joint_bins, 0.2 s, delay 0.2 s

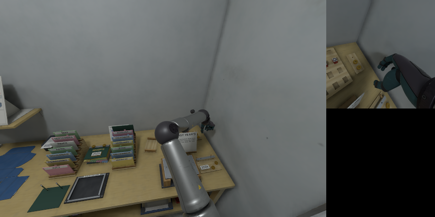R joints -21 61 -67 80 48 40 15, 646 -230 168, 0 2 -100, 52 -85 -1, 38, tips 15 20 125, 23 73 125, 7 74 125, -10 40 67, -21 39 60. Torso joints 659. Base. Camera 32 147 785, 84 -6 -54, -7 -100 0

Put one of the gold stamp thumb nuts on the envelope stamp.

139 153 120 94 126 151 177 103 128 128 128 128 129 128 128 128 128 128 128 128 128 128 128 128 128 128 128
